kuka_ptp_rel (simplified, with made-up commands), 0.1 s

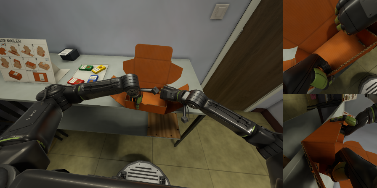R joints 46 45 -60 114 39 -44 -33, 525 -100 871, 72 -7 -69, 10 99 1, 0, tips 14 39 124, 21 51 125, 4 51 125, -13 50 122, -28 49 109. L joints 69 30 -78 109 55 -90 70, 434 61 853, -30 3 -95, -95 10 30, 0, tips 15 -37 122, 21 -51 124, 5 -52 124, -12 -51 120, -28 -50 110. Torso joints 384. Base. Head 6 49. Camera 99 8 1350, 66 7 -75, 10 -99 0

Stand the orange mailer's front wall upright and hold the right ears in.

R: PTP_REL {A1 -1.85, A2 -0.29, A3 0.51, A4 0.79, A5 -4.42, A6 0.38, A7 1.27}
